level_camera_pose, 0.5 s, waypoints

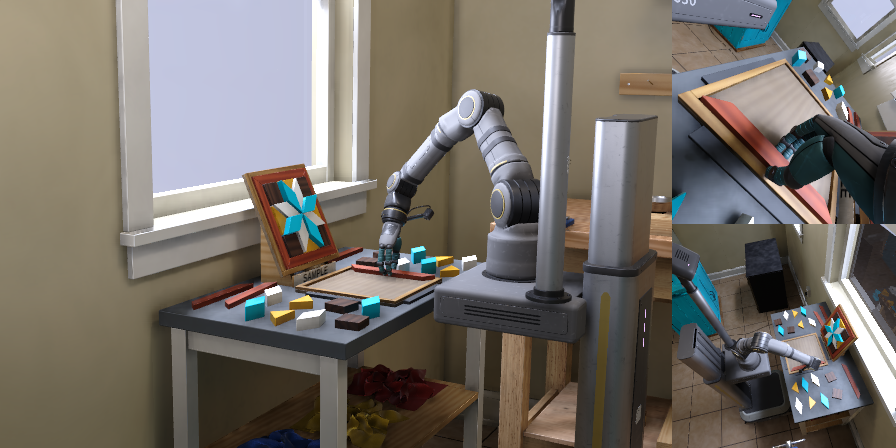R 140 501 2217, 5 99 9, -48 10 -87, 20, tips 13 22 104, 18 55 105, 3 55 105. Base. Camera 527, 0 17 99, 100 -1 0
R535625804505599509452510413020t500500500i500500500m500500500 B500500500

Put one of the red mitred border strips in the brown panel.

R535625804505599509452510413025t500498500i500503500m500503500
